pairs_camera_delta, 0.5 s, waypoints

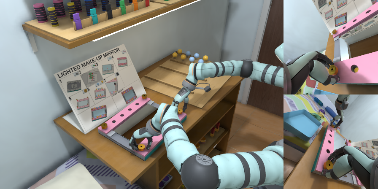R 180 78 1130, 5 83 56, -87 31 -38, 31, tips 13 18 104, 18 61 105, 3 61 105. L 1 207 954, 5 82 57, 99 2 -12, 31, tips 12 -17 104, 18 -61 105, 3 -61 104. Base. Camera 754, -5 -83 -56

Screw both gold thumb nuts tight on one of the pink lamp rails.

R: position x=+0 y=-1 z=+2 rotation rx=-2.6 ry=-41.4 rz=-27.8 grip=-1 thumb thumb_x=+0 thumb_y=+0 thumb_z=+0 index index_x=+0 index_y=+0 index_z=+0 middle middle_x=+0 middle_y=-1 middle_z=+0 | L: position x=+0 y=+0 z=+0 rotation rx=-3.1 ry=-41.6 rz=-28.3 grip=+1 thumb thumb_x=+0 thumb_y=+1 thumb_z=+0 index index_x=+0 index_y=+0 index_z=+0 middle middle_x=+0 middle_y=+0 middle_z=+1 | base forward=+0 left=+1 turn_left=+0.0
